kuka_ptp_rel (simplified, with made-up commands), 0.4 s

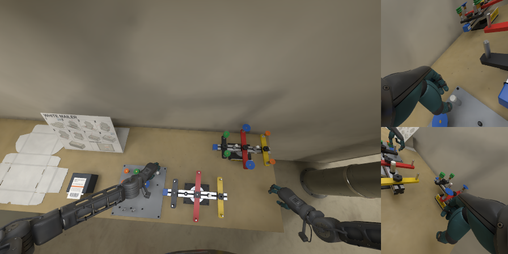R joints -42 102 -49 119 -78 -39 147, 156 -427 1053, 1 0 -100, 93 38 1, 38, tips 15 20 124, 24 73 126, 6 74 125, -10 40 66. L joints 13 55 -76 102 -13 -29 68, 317 209 940, 0 1 -100, -88 48 1, 28, tips 15 -25 125, 23 -69 126, 7 -68 125, -10 -40 66. Torso joints 695. Base. Camera 219 -3 1836, 40 -2 -92, -5 -100 0

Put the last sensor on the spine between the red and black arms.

R: GRIP(37.9)
L: PTP_REL {A1 -0.12, A2 -0.22, A3 0.09, A4 -0.54, A5 -0.25, A6 0.34, A7 0.15}
L: GRIP(28.6)
